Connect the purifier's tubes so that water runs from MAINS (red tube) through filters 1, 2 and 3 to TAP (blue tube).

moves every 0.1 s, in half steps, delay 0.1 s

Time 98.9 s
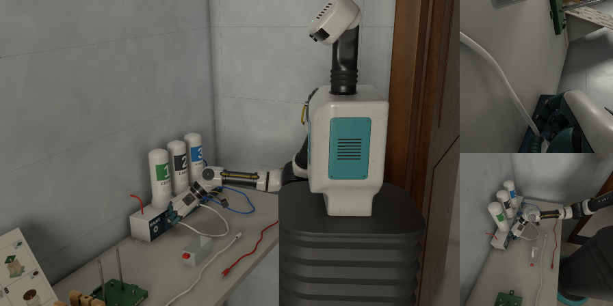C519 R442696635445578531451500413000t520538605i520556607m507545563r490543556l478542551e552648618

R487488507
R495492503
R500494500
R502494500t500505498i501492497
R503494497t500504499i501493498
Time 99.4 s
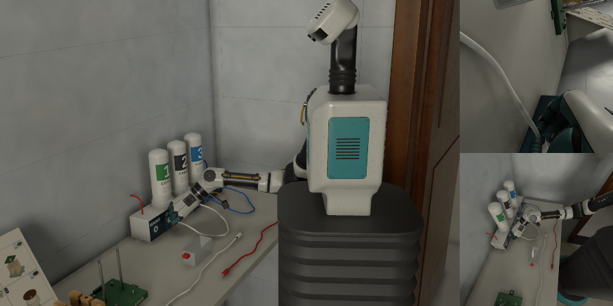C519 R442696635444577532451500413000t518537605i519555608m507545563r490543556l478542551e554649618

R505494497t500502499i501495498
Rt500502499m500499501r500500501l501499501
Rt500501499i501496498m500499503r500499503l501499502
Rm500499504r500499504l501499503
Rm500499504
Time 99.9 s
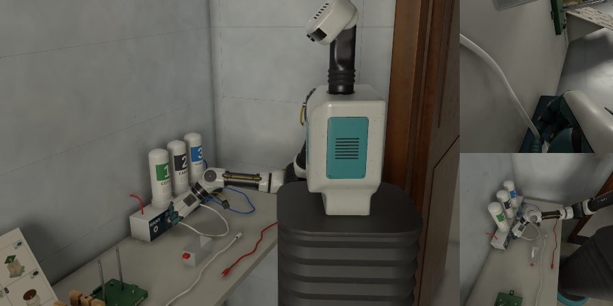C519 R443696635444576532450500413000t518536606i519555609m507544565r490542558l478541553e555649618

Rt500501500i500497499m500500503
R502498500t500499500i500500499m500500503r500500502l501499502
Rt500496500i500505499r500500503l501498503
R500496500t500494501i499508498m500500502r499501503l500498503
R501494498t500495500i499507499m500500502r500500502l500499503
R501484496m500500505r500500502
